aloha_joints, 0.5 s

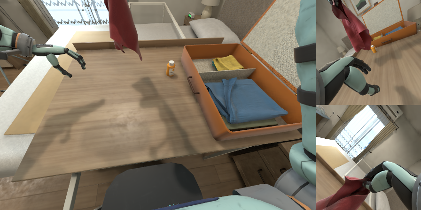R joints 145 27 -100 54 111 -76 81, 645 51 408, 37 1 -93, 93 2 37, 0, tips 13 36 103, 18 45 105, 4 45 104. L joints 89 80 -73 85 163 -72 -20, 550 248 151, -18 -32 -93, -54 83 -18, 44, tips 12 -11 105, 18 -67 106, 4 -68 105. Torso joints 191. Base. Head -9 46. Camera 171 -10 429, 54 -11 -84, -15 -99 3
[1.547, 1.404, -1.266, 1.476, 2.852, -1.262, -0.349, 0.54, 0.012, -0.011, 0.105, 0.018, -0.067, 0.106, 0.004, -0.068, 0.105, 2.525, 0.477, -1.749, 0.939, 1.936, -1.334, 1.417, 0.00, 0.013, 0.036, 0.103, 0.018, 0.045, 0.105, 0.004, 0.045, 0.104, 0.191, 0.000, 0.000, 0.000, -0.149, 0.798]

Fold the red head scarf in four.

[1.159, 1.225, -0.722, 1.410, 2.855, -1.389, -0.060, 0.54, 0.012, -0.011, 0.105, 0.018, -0.067, 0.106, 0.004, -0.068, 0.105, 2.583, 0.391, -1.824, 0.919, 2.002, -1.500, 1.655, 0.00, 0.014, 0.048, 0.098, 0.016, 0.036, 0.102, 0.004, 0.041, 0.102, 0.191, 0.000, 0.000, 0.000, -0.149, 0.798]
